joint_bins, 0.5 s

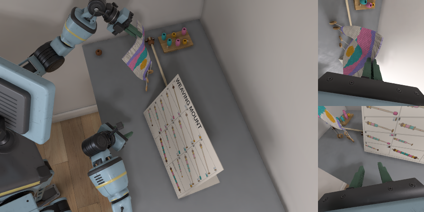R joints 109 37 -67 127 -133 88 63, 541 -91 132, 68 23 -70, 32 -95 0, 40. L joints 117 12 -14 51 -128 90 73, 767 196 291, 54 -56 -62, 58 -28 76, 3. Torso joints 307. Base. Camera 359 -580 1440, 25 36 -90, 86 -51 3

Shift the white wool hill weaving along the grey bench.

128 128 128 128 128 128 128 92 153 114 124 67 128 100 100 1 128 128 128 128
